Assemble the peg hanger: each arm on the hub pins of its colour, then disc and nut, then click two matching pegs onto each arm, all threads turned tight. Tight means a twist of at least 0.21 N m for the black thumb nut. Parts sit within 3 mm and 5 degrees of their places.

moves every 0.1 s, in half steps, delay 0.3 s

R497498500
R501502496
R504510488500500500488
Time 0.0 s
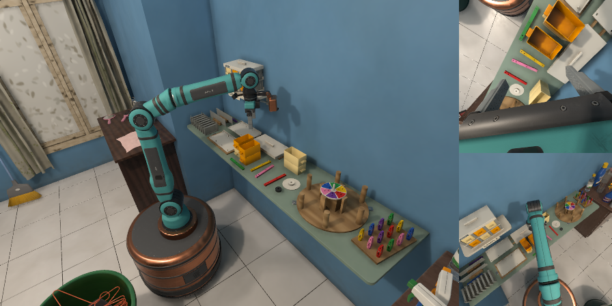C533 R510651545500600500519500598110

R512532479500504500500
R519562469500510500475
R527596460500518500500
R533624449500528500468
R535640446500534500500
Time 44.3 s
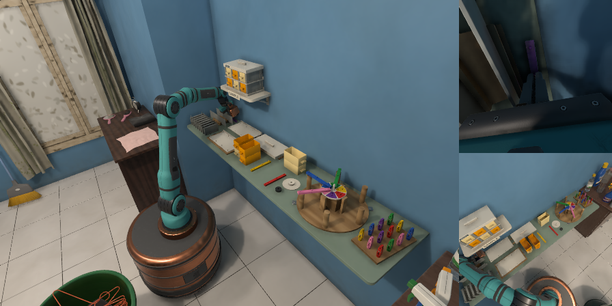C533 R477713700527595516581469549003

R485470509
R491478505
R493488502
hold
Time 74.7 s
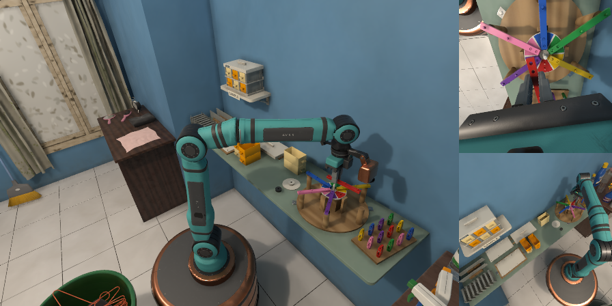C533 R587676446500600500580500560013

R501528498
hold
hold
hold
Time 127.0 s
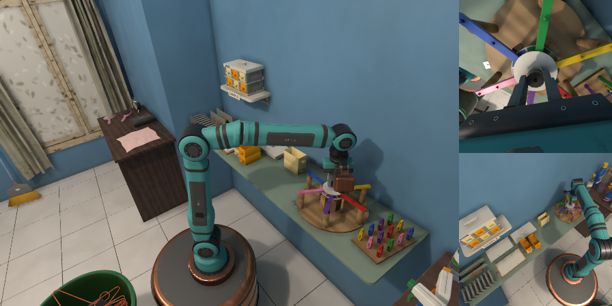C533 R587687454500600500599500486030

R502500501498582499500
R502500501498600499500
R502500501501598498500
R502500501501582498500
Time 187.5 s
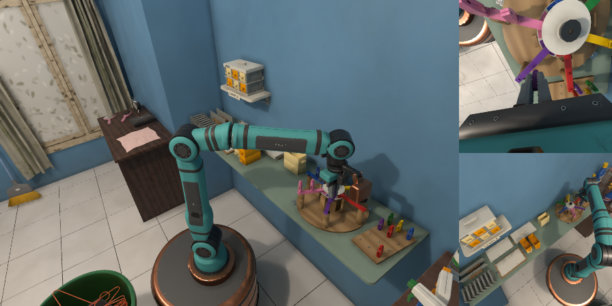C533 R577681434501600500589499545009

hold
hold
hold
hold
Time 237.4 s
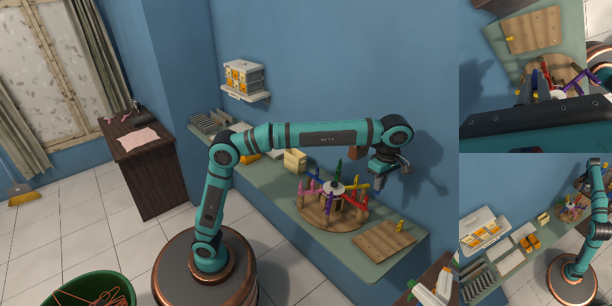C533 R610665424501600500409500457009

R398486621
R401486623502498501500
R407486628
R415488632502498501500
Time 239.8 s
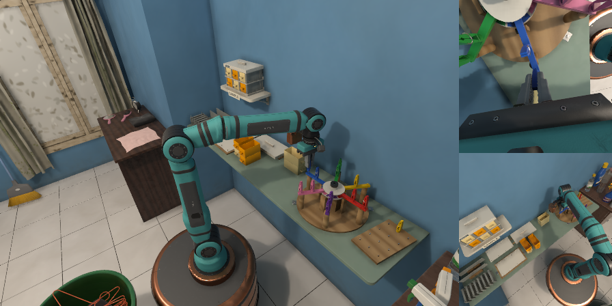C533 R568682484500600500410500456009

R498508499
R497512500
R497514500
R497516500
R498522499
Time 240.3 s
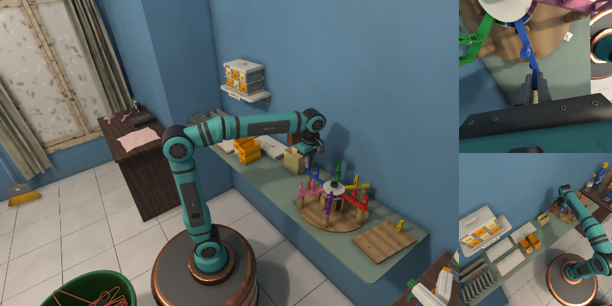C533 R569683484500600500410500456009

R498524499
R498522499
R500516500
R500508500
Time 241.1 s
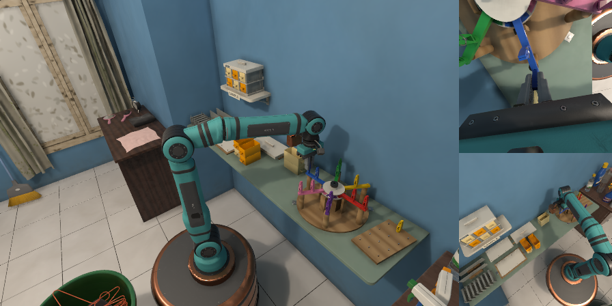C533 R568685484500600500410500456009

hold
R498496499500498500510
hold
hold
hold
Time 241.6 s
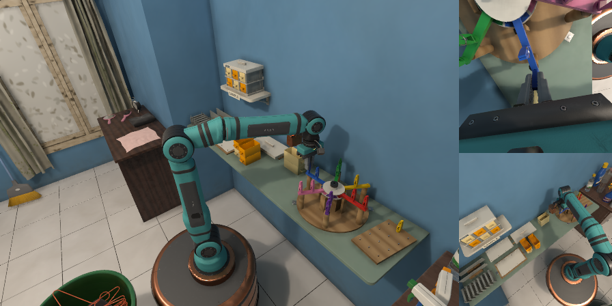C533 R568685484500600500410500456009

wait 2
R497494500
R497486500
R497474500
R498458499
R502426491
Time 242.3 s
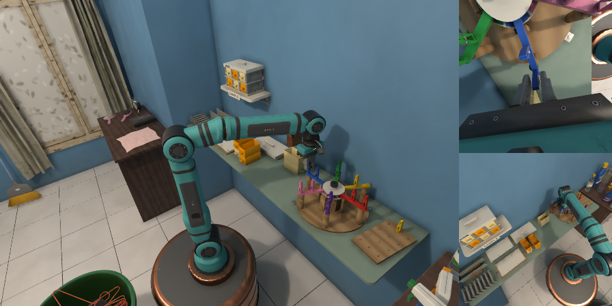C533 R568685484500600500411500455019

R506398477
R519404438498502499500
R537432399497502497500
R558472370495502496500
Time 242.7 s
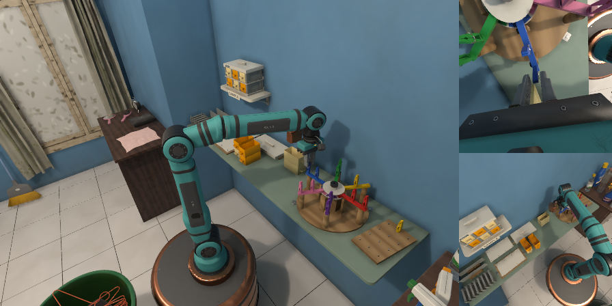C533 R569678484500600500411500455019

R573496361494502498500
R586510364493502497500
R595514369491502495500
R603514375491502495500
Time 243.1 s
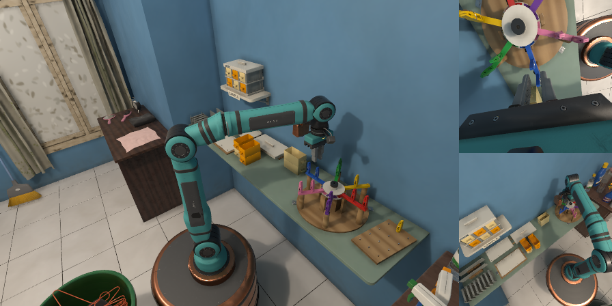C533 R574665470501600499410500455019

R608514379491502495500
R612514382491502495500
R617514386491502495503
R622512396491502495500
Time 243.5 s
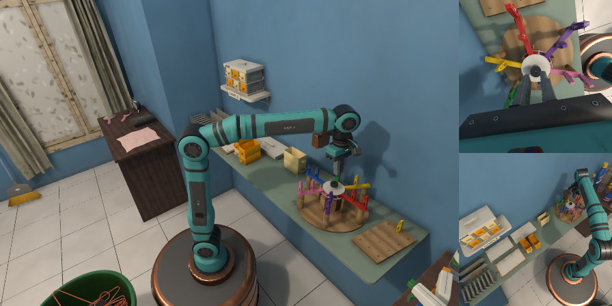C533 R591667447503600495410500456019

R626516404490502497500
R626532416491502495500
R620554430491502495500
R595588448
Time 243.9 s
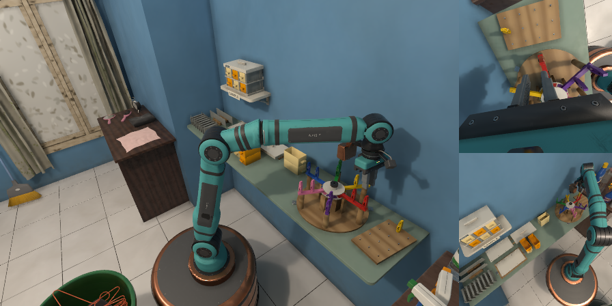C533 R611669427505599491409500458022

R565612467493500497500
R534608483
R512586494
R504554498
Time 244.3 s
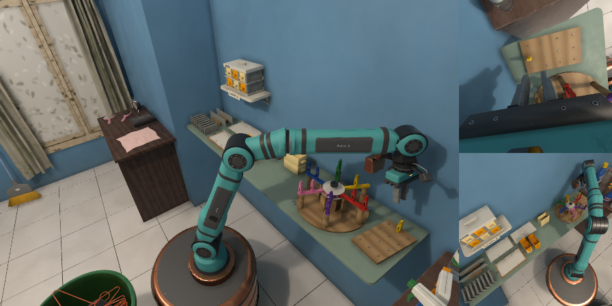C533 R632678414506599486409500459022

R500532500
hold
hold
R497498500
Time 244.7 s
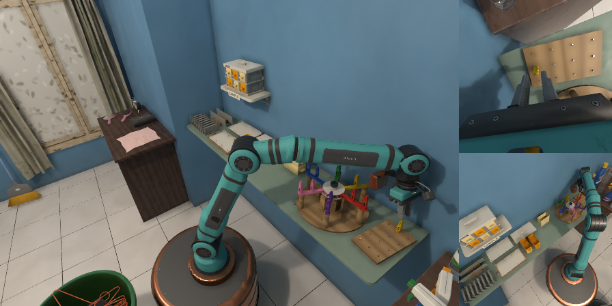C533 R636695412507598484409500459022

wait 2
R497504500
R499514502
R499528502
R500538500
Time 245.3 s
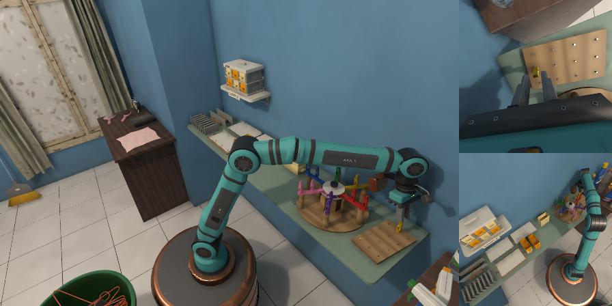C533 R637697412507598484409500458022

R498542499
R498538499
R497528500
R499516502
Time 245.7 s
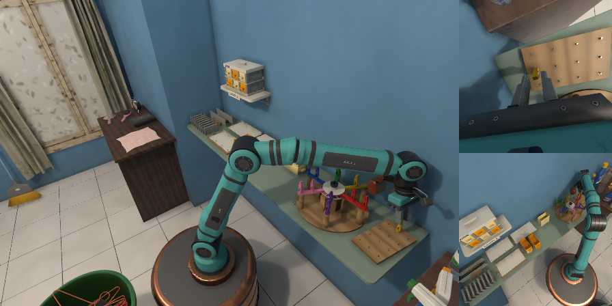C533 R637701412507598484409500458022

R497506500
R497502500
hold
hold
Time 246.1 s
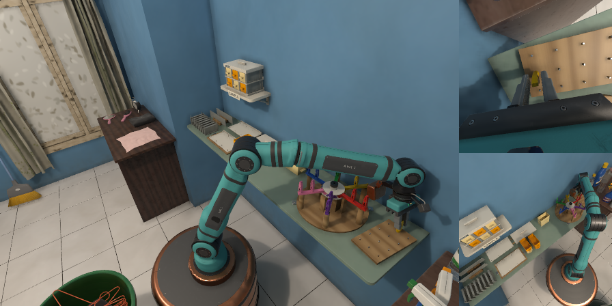C533 R637707412507598484409500458022

R499496502500500500478
hold
hold
hold
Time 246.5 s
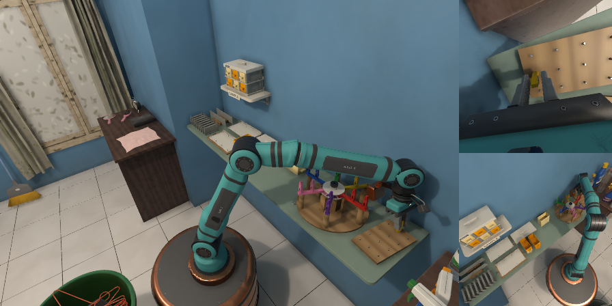C533 R637708412507598484409500458022

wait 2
R497494500
R497486500
R497474500
R497456500
R496422502500492500500
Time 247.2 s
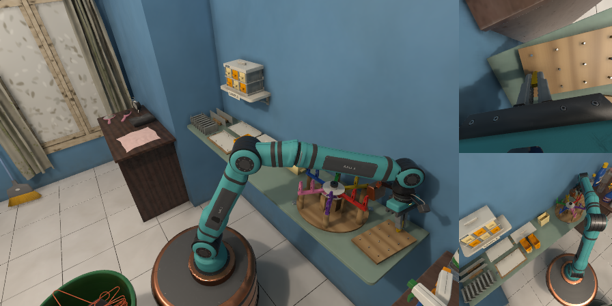C533 R637707412507598484409500458009

R489390507501480498500
R464376520500464497500
R436386538500452497500
R420412574498442499500
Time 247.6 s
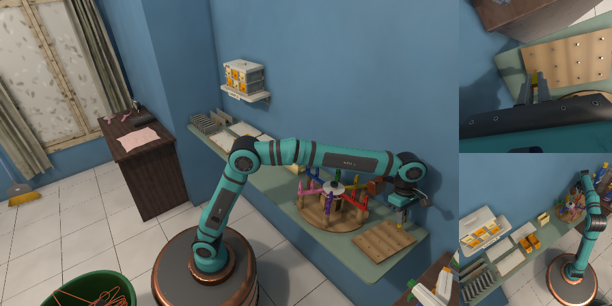C533 R636699412507599484410500456009

R421438608500436500500
R440458636500434500500
R461468648501434498500
R492480647503442500500
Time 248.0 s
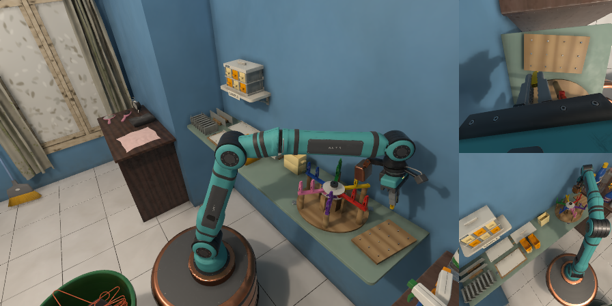C533 R626680420513598487427501432009

R512498635503452500500
R520520596503468500500
R513534554501482498500
R505532519
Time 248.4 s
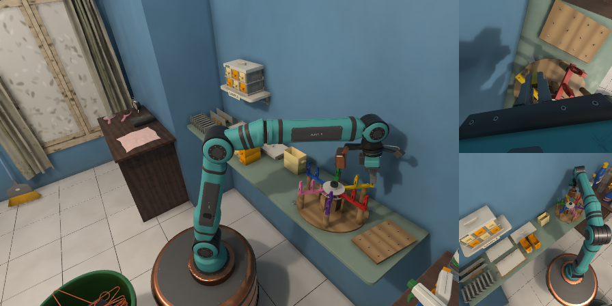C533 R620675445517598493458501409009

R499522504
R500510500
R498502499
hold
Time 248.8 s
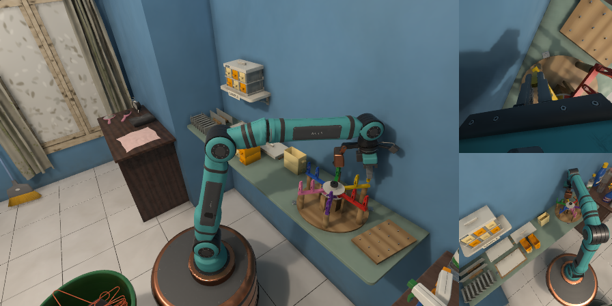C533 R623680455518598496468502405009

hold
R498500499
R498502499
R497508500
R497510500
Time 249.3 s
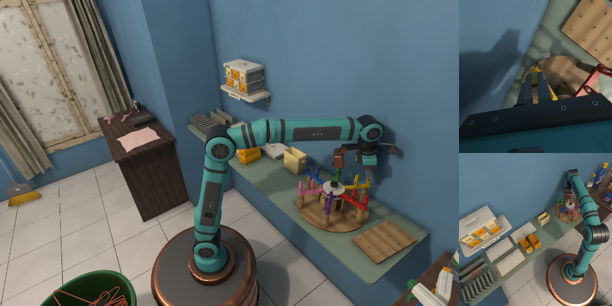C533 R623681455518598496468502405009

R497514500
R498516499
R500520500
R501526498
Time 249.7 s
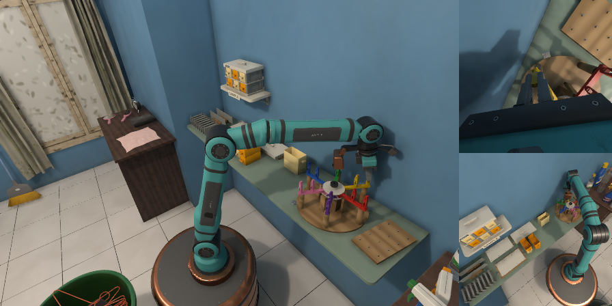C533 R623683456518598496468502405009

hold
hold
R498506499
R498498499
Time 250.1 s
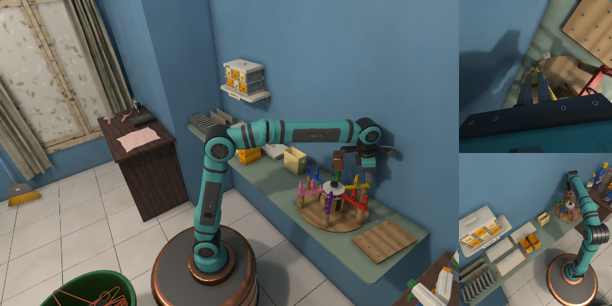C533 R623685456519598496468502405009

R497496500
hold
R497496500
hold
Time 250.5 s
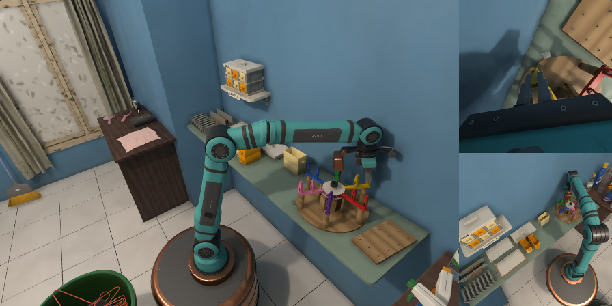C533 R623685455518598496468502405009

hold
R498496499500500500510
hold
hold
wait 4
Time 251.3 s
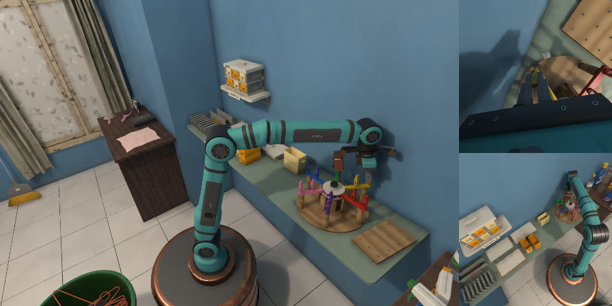C533 R623685456518598496468502405009

hold
R497492500
R497486500
R497474500
R496460499500500500503
R493426499
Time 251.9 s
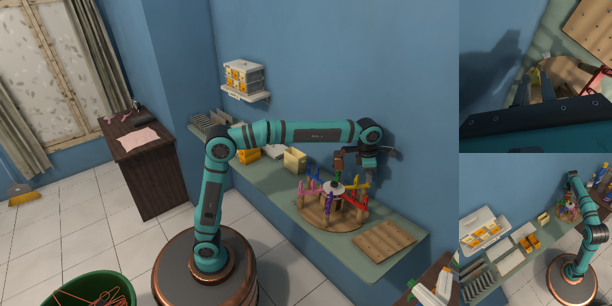C533 R623684456518598496468502405019

R482394501500500500510
R450378501
R415384504500500500508
R382408503
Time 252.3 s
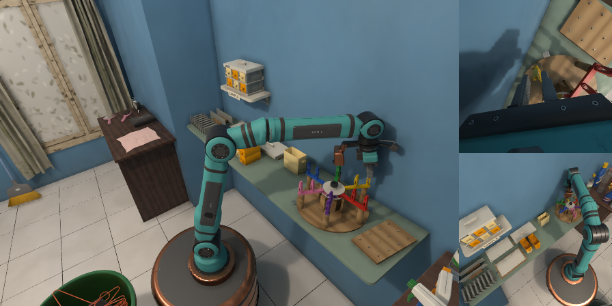C533 R622676456518598496468502405030

R371432504
R385462503
R413482502
R449500500
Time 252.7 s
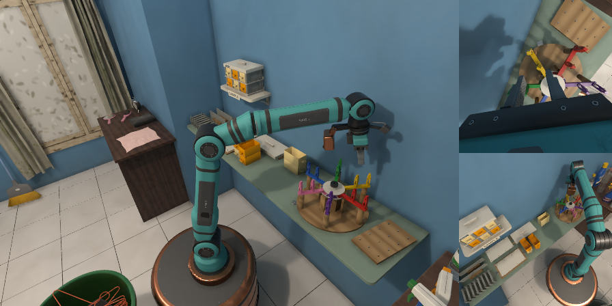C533 R608657456518598496468502405038

R474508500
R487506500
R494502501
hold
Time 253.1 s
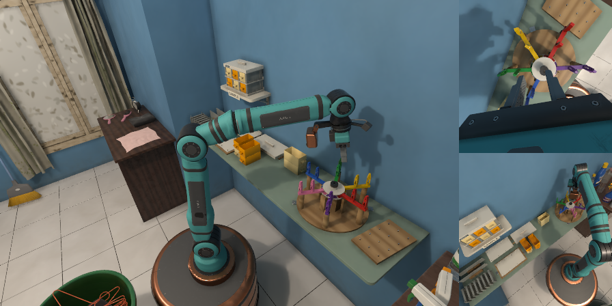C533 R594654457518598496468502405038

hold
hold
hold
hold
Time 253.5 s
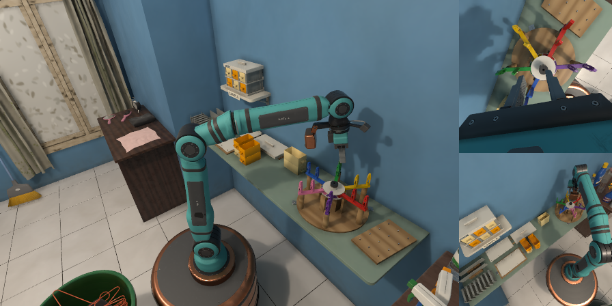C533 R593655457518598496468502405038

hold
hold
hold
hold
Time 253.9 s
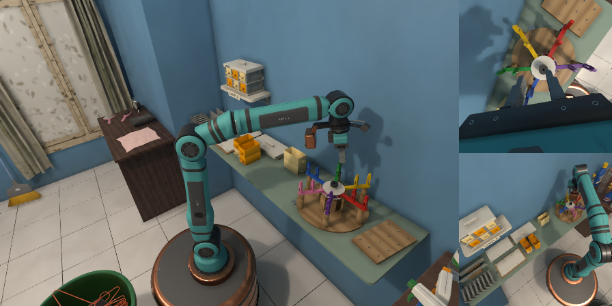C533 R593655457518598496468502405038

hold
hold
hold
hold
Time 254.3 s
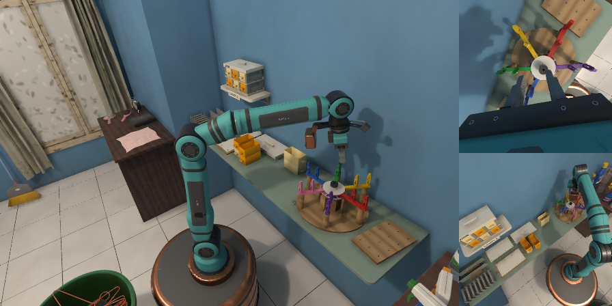C533 R593655457518598496468502405038

done
